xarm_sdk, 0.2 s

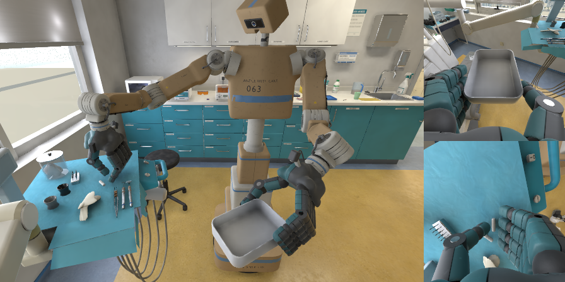R 493 -649 36, 0 -3 -100, -1 100 -3, 18, tips 0 -23 180, 43 21 183, 14 21 183, -14 21 183, -43 21 183. L 757 -108 80, 44 -72 -53, -86 -51 -2, 114, tips 0 69 181, 43 -71 184, 14 -71 184, -14 -71 184, -43 -71 184. Camera 1129 -235 490, -89 -3 -45, -3 100 0
right.set_servo_cartesian([493.2, -649.0, 35.7, -178.1, -0.3, -179.5])
right.set_gripper_position(97)
right.move_thumb(0.0, -23.1, 180.0)
right.move_index(42.7, 20.5, 183.4)
right.move_middle(14.2, 20.5, 183.4)
right.move_ring(-14.2, 20.5, 183.4)
right.move_little(-42.7, 20.5, 183.4)
left.set_servo_cartesian([756.6, -108.3, 79.5, -177.6, -57.7, -61.2])
left.set_gripper_position(620)
left.move_thumb(0.0, 68.7, 181.3)
left.move_index(42.7, -71.2, 184.1)
left.move_middle(14.2, -71.3, 184.1)
left.move_ring(-14.2, -71.3, 184.1)
left.move_little(-42.7, -71.2, 184.1)

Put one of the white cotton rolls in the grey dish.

right.set_servo_cartesian([494.6, -649.1, 30.3, -178.1, -0.3, -179.5])
right.set_gripper_position(98)
right.move_thumb(0.0, -23.5, 180.2)
right.move_index(42.7, 19.8, 183.3)
right.move_middle(14.2, 19.8, 183.3)
right.move_ring(-14.2, 19.8, 183.3)
right.move_little(-42.7, 19.8, 183.3)
left.set_servo_cartesian([756.7, -108.4, 79.7, -177.6, -57.8, -61.2])
left.set_gripper_position(539)
left.move_thumb(0.0, 47.7, 182.3)
left.move_index(42.7, -63.2, 185.1)
left.move_middle(14.2, -63.2, 185.0)
left.move_ring(-14.2, -63.2, 185.0)
left.move_little(-42.7, -63.1, 185.1)
